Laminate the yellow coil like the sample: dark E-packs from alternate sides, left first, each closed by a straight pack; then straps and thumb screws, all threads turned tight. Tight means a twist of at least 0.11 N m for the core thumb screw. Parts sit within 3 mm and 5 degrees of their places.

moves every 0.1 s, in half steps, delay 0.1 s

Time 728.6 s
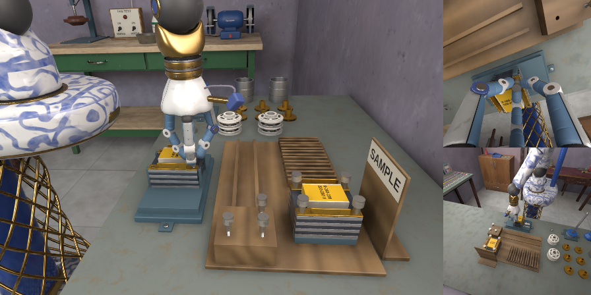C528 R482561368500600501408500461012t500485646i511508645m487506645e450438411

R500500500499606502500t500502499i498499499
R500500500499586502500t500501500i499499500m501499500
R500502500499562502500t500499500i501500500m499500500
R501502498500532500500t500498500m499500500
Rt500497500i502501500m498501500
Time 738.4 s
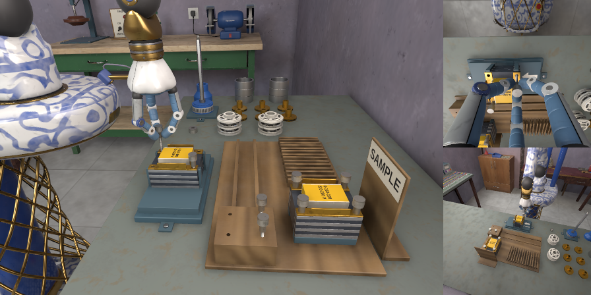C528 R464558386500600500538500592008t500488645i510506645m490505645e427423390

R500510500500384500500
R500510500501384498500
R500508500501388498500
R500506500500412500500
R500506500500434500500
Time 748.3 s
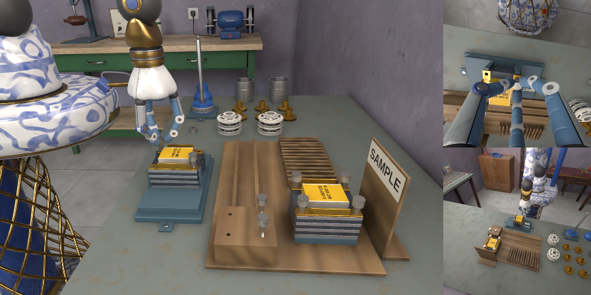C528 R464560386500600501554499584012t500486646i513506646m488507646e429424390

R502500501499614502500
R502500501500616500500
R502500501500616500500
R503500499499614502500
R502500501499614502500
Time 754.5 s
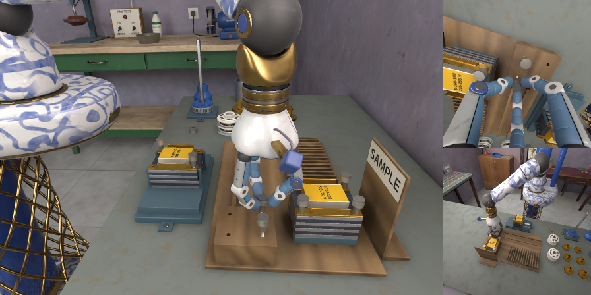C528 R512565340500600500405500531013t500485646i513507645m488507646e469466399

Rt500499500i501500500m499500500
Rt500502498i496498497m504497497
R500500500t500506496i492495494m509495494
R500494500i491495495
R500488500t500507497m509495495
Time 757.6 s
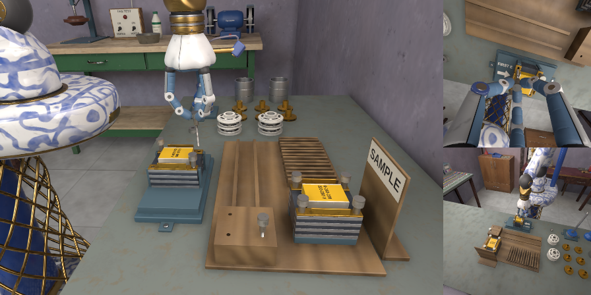C528 R484547384500600500467500405011t500486645i512507645m489506645e436427416

R498510499500496500500
R500508500500480500500
R501508498500460500500
R501508498500444500500
R501506498500440500500
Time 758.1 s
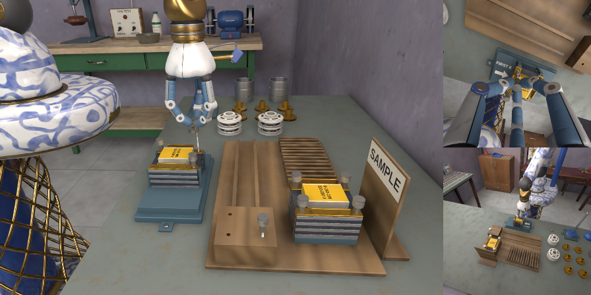C528 R484551384500600500483500401011t500486645i512507645m489506645e437428415

R500504500500460500500
R500500500
hold
hold
hold
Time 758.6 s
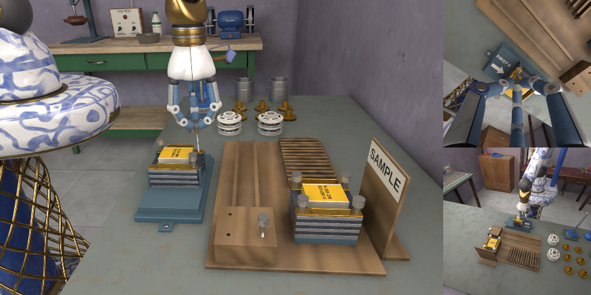C528 R484552384499600500512500401011t500486645i512507645m489506645e438428412

R500502500500476500500t500505497i493497497m507496496
R499506497501446498500t500504498i494498498m506497497
R499508497501418498500i495498498
R501508498500396500500t500503499i496498499m505498498
R502508501500386500500
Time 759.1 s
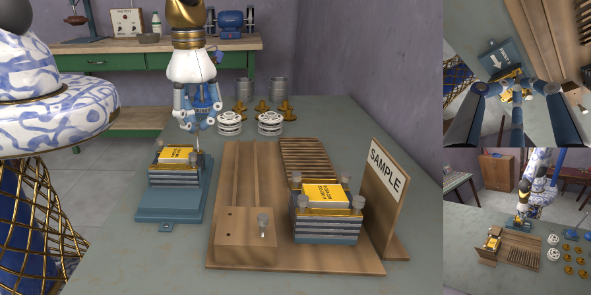C528 R484553384500600500557500418011t500486645i512507645m489507645e438428409

R500508500501384498500m504498498
R498510499501384498500t500503499
R500510500500384500500i496498498
R500508500500386500500
R500508500501386498500
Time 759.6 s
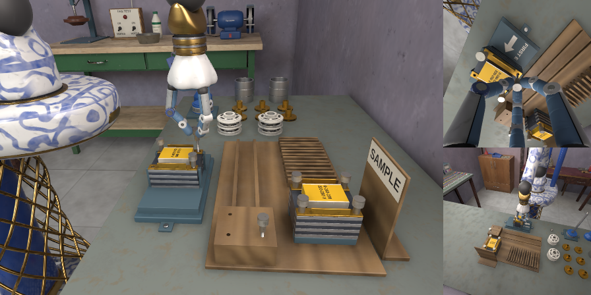C528 R484556384500600500597500525012t500486646i512507646m489507645e437428398

R500510500501386498500
R500510500500384500500e503506473
R500508500500382500500e501506475
R499508502500386500500
R500508500500384500500
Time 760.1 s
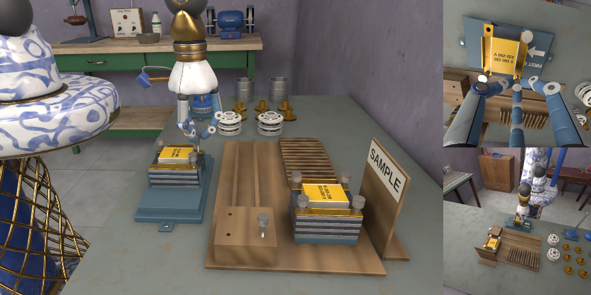C528 R484559384500600500521500598012t500486646i512507646m489507645e437429390

R500510500501384498500
R498510499501386498500
R498508499500390500500
R500506500500410500500
R500504500500434500500
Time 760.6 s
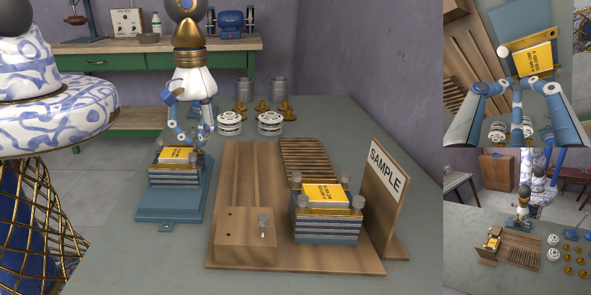C528 R484561384500600500427500568012t500486646i512507645m488507646e437432380

R498502499500464500500
Rt500502499i498498499
hold
hold
R500500500500524500500
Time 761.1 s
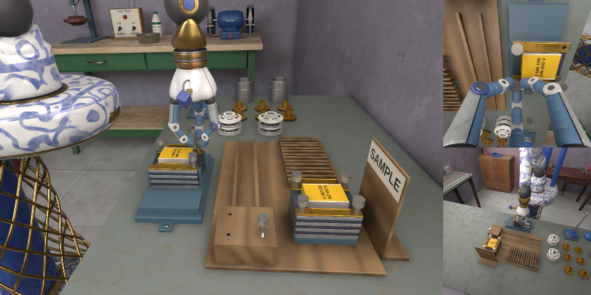C528 R484562384500600500417500556012t500486646i511508645m487507646e437432379

R500500500500550500500
R500500500500576500500
R498500499500602500500
R498500499500612500500
R500500500500612500500
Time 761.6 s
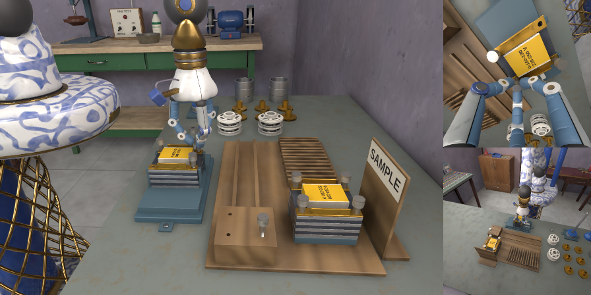C528 R484562384500600500481500598012t500486646i512507645m488508646e438431385

R500500500499612502500
R498500499499612502500i497500499m505495497
R498500499500614500500
R498500499500614500500m504494498e511500540
R500500500501612503500
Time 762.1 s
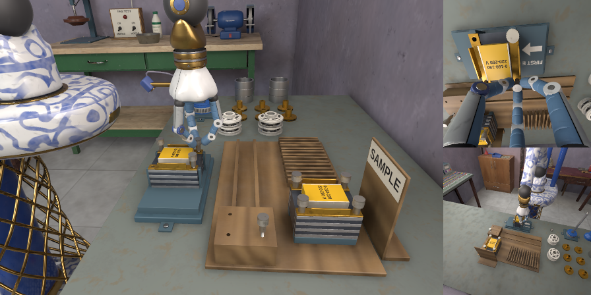C528 R484561384500600500577500563012t500486646i512508646m488508646e441430395

R500500500501614503500
R498500499500614500500m504495497
R498500499498612499500
R498502499499614502500m504495497
R500502500499614502500
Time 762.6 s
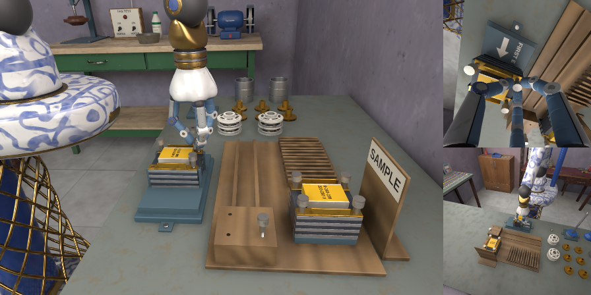C528 R484561384500600500592500460012t500486646i513507646m489507645e443431404

R500500500500614500500
R497500501500612500500
R498500499499612502500
R500500500499612502500
R500500500500612500500
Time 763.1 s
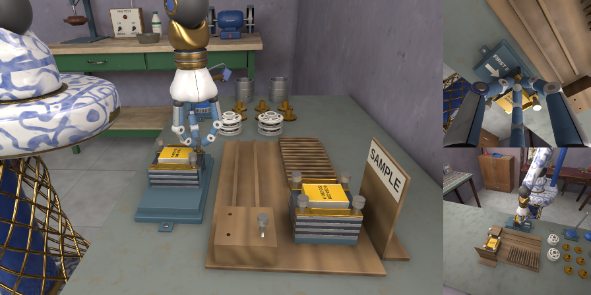C528 R484561384500600500508500400012t500485646i513507646m489507645e445434414

R498500499500614500500e509518543
R500500500499614502500
R500500500499612502500
R500500500500612500500
R500500500499612502500
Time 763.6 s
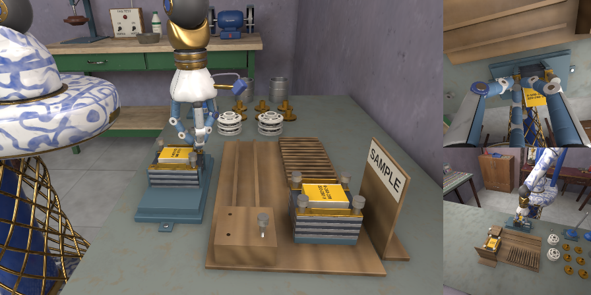C528 R484561384500600500415500447012t500485646i512507646m488506645e447439425

R500500500499612502500
R501500498499608502500i498500499m503498498
R499500497499586502500t500501500i499500500m501499500
R501500498500562500500t500499500i501500500m499500500
R498500499500532500500t500498500i502500500m499500500
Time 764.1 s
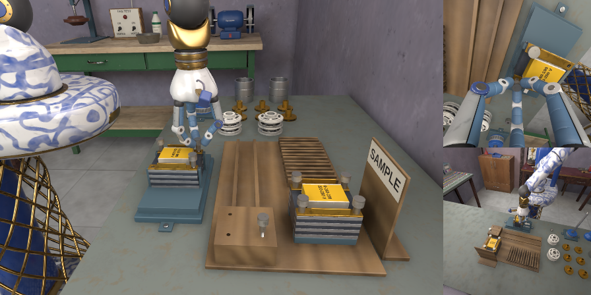C528 R484561384500600500404500527013t500485646i512508646m488507646e449443433

R498500499500510500500t500497500i502501500m499500500
Rt500497500i503502500m498500499
hold
Ri502501500m498501499
Rt500496500i504502500m495503500
Rt500496500i504502500m495503501
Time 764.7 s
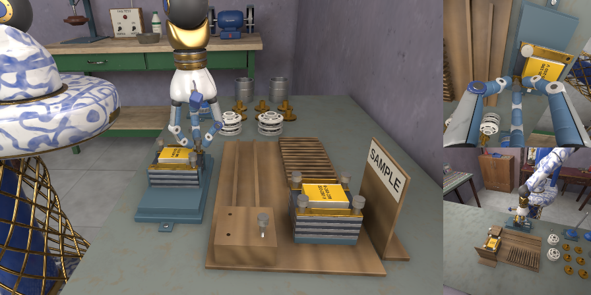C528 R484561384500600500407500536022t500481646i516510646m484509645e449444434

hold
R500498500t500498500i503501501m498502501
R501490498
R504480493
R512474477500498500500
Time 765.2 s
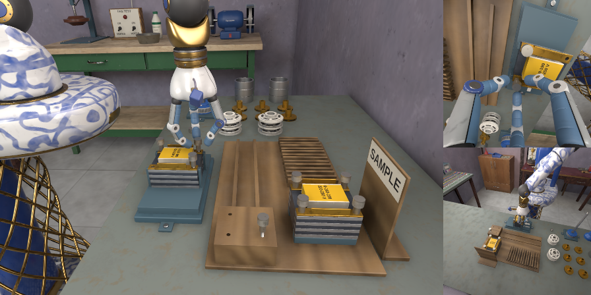C528 R484559383500600500407500536030t500477646i520511647m480512646e448443434

R522474457500496500500
R533482436500494500500e529518469
R541492419500494500500
R543496412500494500500
R544498410500494500500
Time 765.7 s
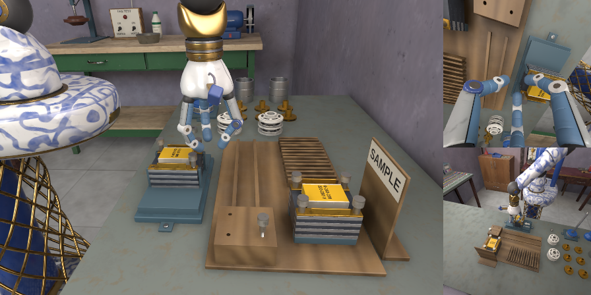C528 R493555365499600500405499531030t500477646i520511647m480512646e457448423

R544500410499494497500
R546502411499494497500
R544500410
R544500410498496499500
R541508419499494497500
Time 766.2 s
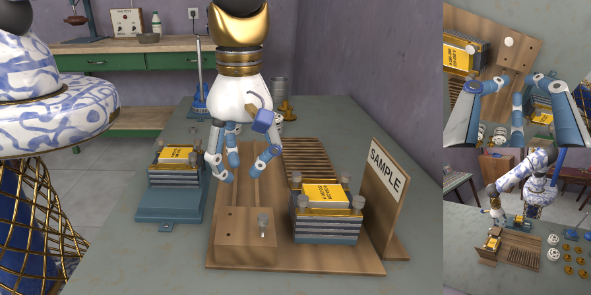C528 R505555340499600500403499526030t500477646i520511647m480512646e466460403

R535514432499494497500
R523518455
R512516477
R505510492
R502502497
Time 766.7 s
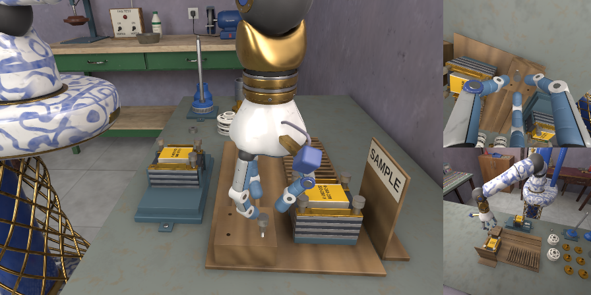C528 R511559329499600500403499523030t500477646i520511647m480512646e468468392

hold
hold
hold
R500510500
R500520500
R498526499
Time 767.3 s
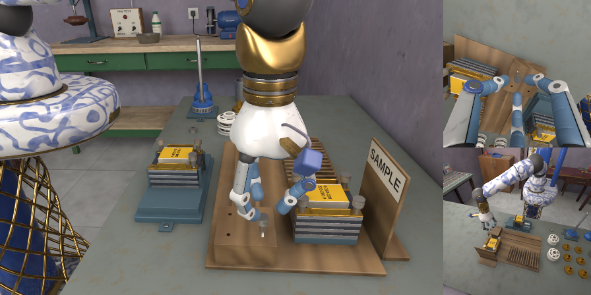C528 R511560329500600500403500523030t500477646i520511647m480512646e468468392

R497526501t500502500i498499500m502499500
R499520502t500507500i493496500m506496500
R500510500501498498500t500511500i490494500m509494500
Rt500501500i497499499m502499499
R500500500t500505498i493496496m507496497
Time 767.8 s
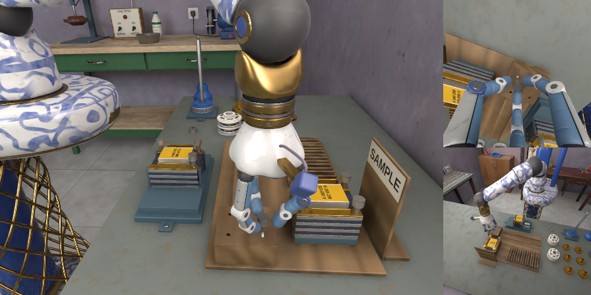C528 R511566329500600500403500523016t500484646i514508647m486508647e469470391

Rt500503500i497498500m503498500
Rt500503500i497498500m502499500
Rt500504499i494497498m505497498
Rt500507496i489494494m510494494
R500500500
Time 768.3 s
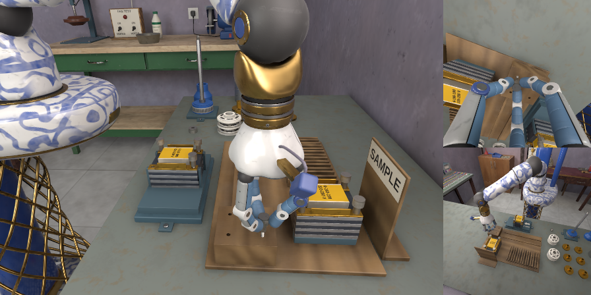C528 R511566329500600500403500523011t500485646i511507646m488507646e469470391

R500494500
R500488500m509495495
R500476500
R499462502e495484511
R491446506500492500500
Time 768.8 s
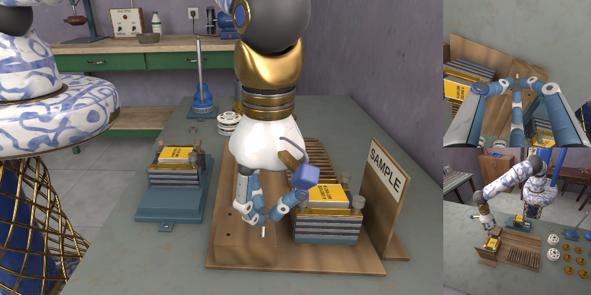C528 R511560329501600500403501523011t500486646i511506646m488507645e469468392

R482438514500482500500
R467436527500470500500
R454442540500460500500
R443456549499452502500
R435472556499448502500
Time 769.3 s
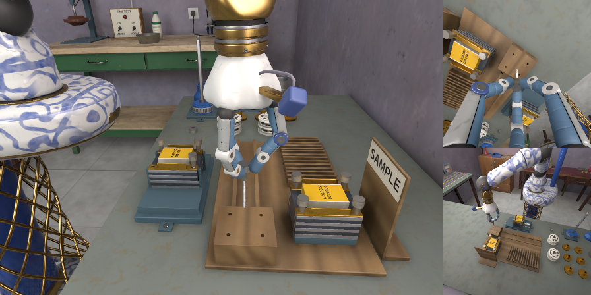C528 R502546336501600500400501497011t500486646i511506646m488507645e463455399

R427486561501446503500
R424496561501446503500
R423500563500446500500
R421500566500446500500e438442527
R422498565501446503500
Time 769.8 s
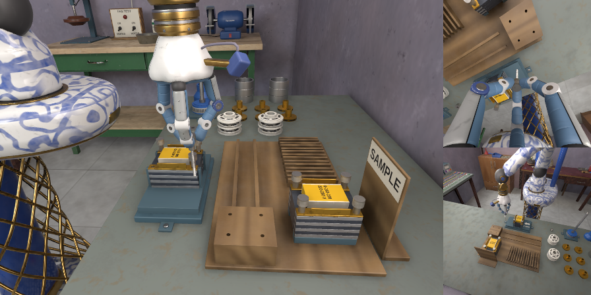C528 R480543354502600500417501444011t500486646i511506646m488507645e444433410

R425500564501446503500
R432502556501452503500
R443504547501460503500
R462506531499474502500
R479506518500486500500
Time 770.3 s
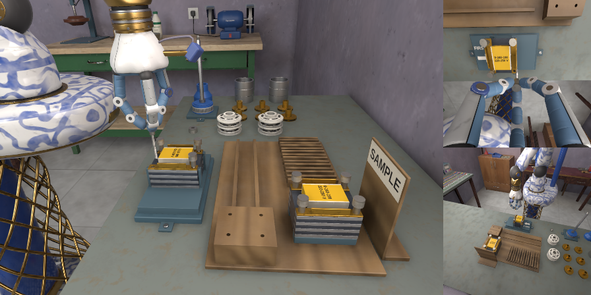C528 R464544368501600500446500416011t500486646i511506646m488507645e428422412

R490504508502494501500
hold
hold
hold
hold
R500508500
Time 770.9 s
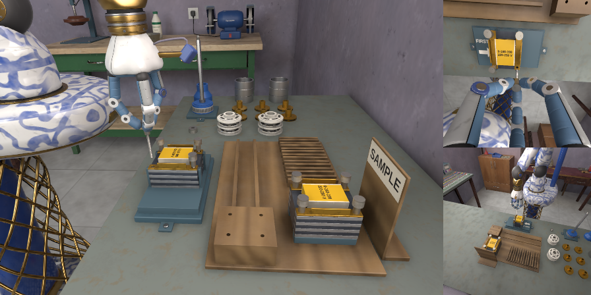C528 R462545369500600500448500415011t500486646i511506646m488507645e427422412

R498514499
R498514499
R498514499
R500512500
R500510500500496500500
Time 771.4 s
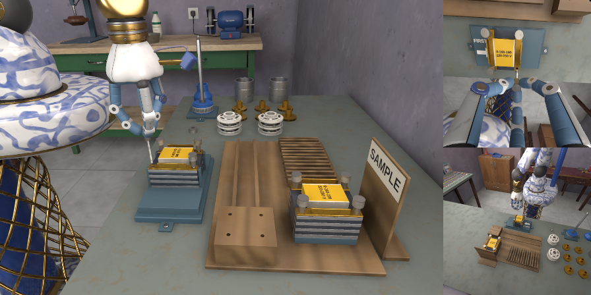C528 R462548369500600500448500415011t500486646i511506646m488507645e430423411

R500508500500480500500
R500508500500462500500
R500508500500444500500
R501506498498440499500
R501502498499462497500
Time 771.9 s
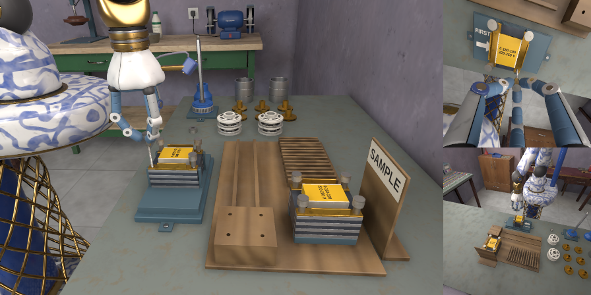C528 R462551369500600500473500404011t500486646i511506646m488507645e431424409

R500500500501486498500i490494493m509496495
hold
hold
R500502500500476500500t500505498i491495495m508497496
R501506498500448500500t500504499i492496496m507497497
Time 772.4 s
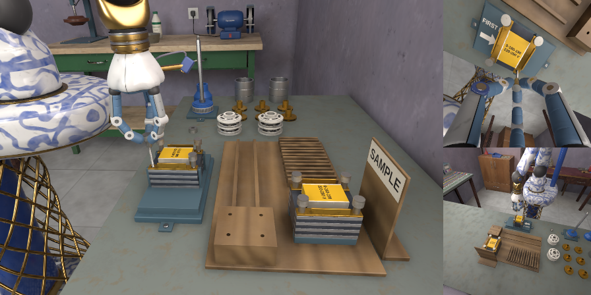C528 R462551369501600500490500400011t500486646i511506645m489507645e431423407

R501508498500418500500i493496496m506498497
R502508501500396500500t500503499i493497497m505498498
R502508501500388500500i494497497
R500508500500384500500m504498498
R500508500501384498500t500502499
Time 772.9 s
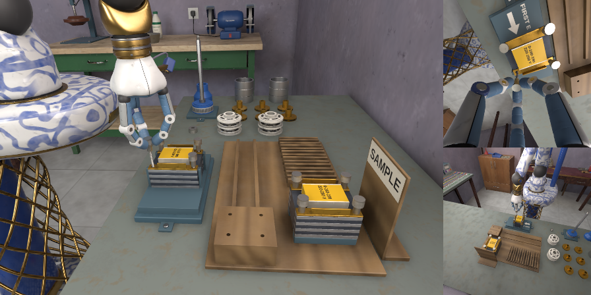C528 R463554369500600500573500432012t500485646i511506646m488507646e430423399

R499510502501382498500i494497497
R499510502501384498500
R500508500500386500500
R498508499498386499500m504499498
R497510501501386498500i495498497
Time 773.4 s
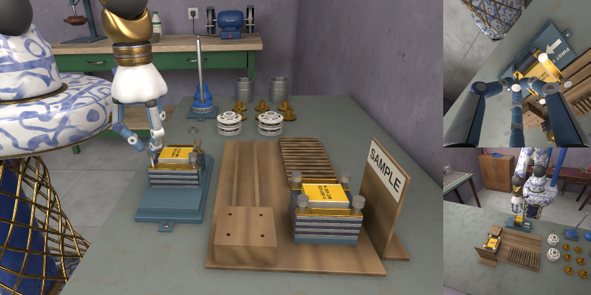C528 R463557369500600500594500535012t500485646i511506646m488507646e428423391

R497510501501384498500
R498508499500384500500
R500508500500382500500
R500510500500384500500e498506477
R498510499501386498500
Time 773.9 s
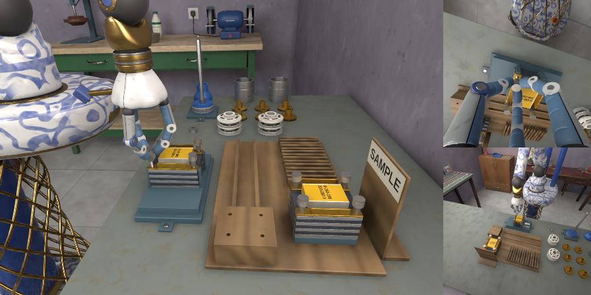C528 R462559369500600500509500600012t500485646i511507645m488507645e427425383

R497508501501388498500
R498506499498410499500
R500504500498436499500
R500502500500466500500
Rt500503498i497498499m503497498
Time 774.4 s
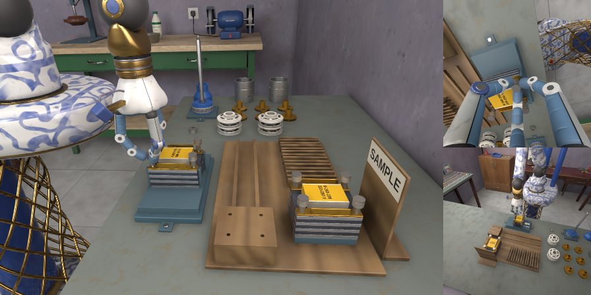C528 R462561369500600500435501576012t500485646i511506645m488508646e426426378

hold
R500500500500500500500m504496498
Rt500503499
Ri498499499
R500498500500504500500
R500500500500522500500
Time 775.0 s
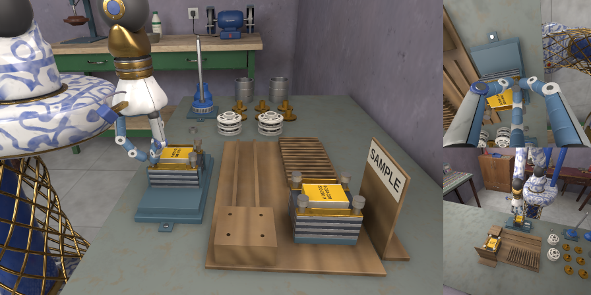C528 R462561369500600500431500572012t500485646i510506645m487508646e426426377

R503500499500546500500
R503500499500578500500
R503500499500604500500
R502500501500616500500i496499499m504495498
R501500498500616500500t500502499
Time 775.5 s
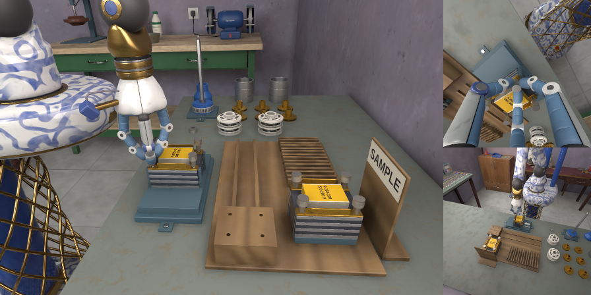C528 R462561370500600500492500600012t500485646i511506645m488509646e428426382

R501498498500616500500m503494498
R501500498499616502500i496499498
R501500498501616503500m503494497e519502533
R501500498500616500500
R499500497500618500500
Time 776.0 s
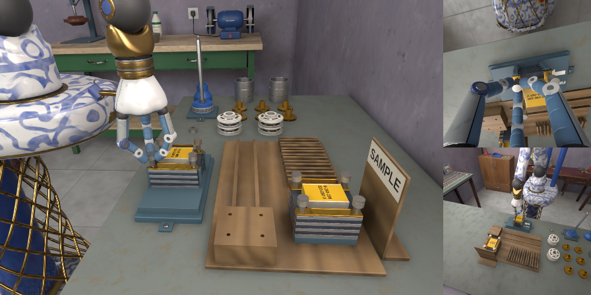C528 R462561370500600500579500561012t500486646i511507646m488509646e431426389

R499500497500618500500i495499498
R499500497500616500500
R498500499499616502500
R498500499501616503500m503496498
R498500499500618500500m503497498
